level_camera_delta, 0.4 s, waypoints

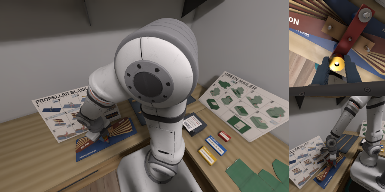R -227 555 221, -1 100 1, 48 0 88, 26. Base. Camera 660, 0 71 70, 100 0 0

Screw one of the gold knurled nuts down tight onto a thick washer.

R500500500498612501474 B500500500
